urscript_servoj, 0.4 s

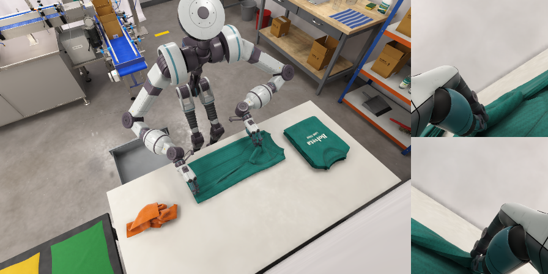R joints 11 43 -6 120 -7 -33 49, 662 -353 846, 61 -1 -79, 79 0 61, 0, tips 21 45 154, 30 61 155, 7 63 154. L joints 51 55 -76 135 -37 -78 90, 555 138 859, 61 1 -79, -79 -1 -61, 0, tips 20 -51 154, 31 -59 154, 5 -64 155. Torso joints 477. Base. Camera 1179 -477 2094, -54 23 -81, 44 89 -5
servoj([0.1988, 0.7464, -0.1093, 2.0923, -0.1276, -0.5740, 0.8526]) # right
rq_move(255) # right
set_thumb([0.021, 0.045, 0.154]) # right
set_index([0.030, 0.061, 0.155]) # right
set_middle([0.007, 0.063, 0.154]) # right
servoj([0.8930, 0.9541, -1.3351, 2.3578, -0.6395, -1.3533, 1.5692]) # left
rq_move(255) # left
set_thumb([0.020, -0.051, 0.154]) # left
set_index([0.031, -0.059, 0.154]) # left
set_middle([0.005, -0.064, 0.155]) # left
set_torso([0.477])
set_base([0.000, 0.000, 0.0000])

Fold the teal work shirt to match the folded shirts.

servoj([0.1971, 0.7437, -0.1097, 2.0900, -0.1299, -0.5719, 0.8524]) # right
set_thumb([0.026, 0.084, 0.136]) # right
set_index([0.028, 0.037, 0.143]) # right
set_middle([0.007, 0.053, 0.149]) # right
servoj([0.8894, 0.9517, -1.3406, 2.3538, -0.6503, -1.3538, 1.5741]) # left
set_thumb([0.026, -0.091, 0.136]) # left
set_index([0.028, -0.036, 0.143]) # left
set_middle([0.007, -0.051, 0.148]) # left
set_base([0.000, 0.000, 0.0001])
